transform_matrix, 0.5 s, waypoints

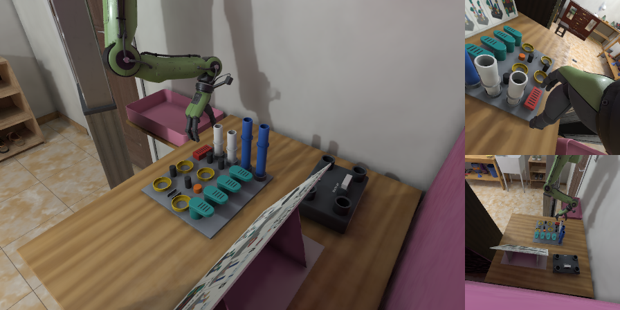R 194 -333 92, 15 -9 -98, -92 -39 -11, 77, tips 15 0 124, 24 92 125, 6 93 125, -10 40 66. Base. Camera -123 -1153 662, 37 70 -61, 89 -46 0
matrix: 0.372 -0.916 0.150 0.194 -0.918 -0.387 -0.087 -0.333 0.138 -0.106 -0.985 0.092; gripper: 0.077; thumb: 0.015 0.000 0.124; index: 0.024 0.092 0.125; middle: 0.006 0.093 0.125; ring: -0.010 0.040 0.066
base: 0.000 0.000 0.000

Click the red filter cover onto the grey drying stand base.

matrix: 0.331 -0.939 0.093 0.171 -0.932 -0.341 -0.126 -0.353 0.150 -0.044 -0.988 0.057; gripper: 0.078; thumb: 0.015 0.001 0.124; index: 0.023 0.093 0.125
